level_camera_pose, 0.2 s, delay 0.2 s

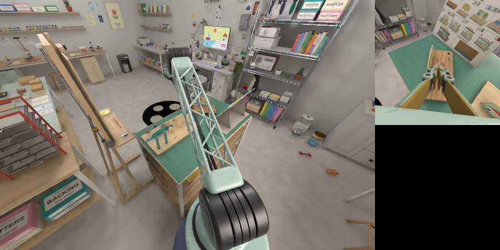R 81 634 1095, 71 71 -1, -3 2 -100, 3. Camera 770, 0 67 74, 100 0 0
R520658524571571499497502400003

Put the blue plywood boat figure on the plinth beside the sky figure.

R520663524570571500497503400000
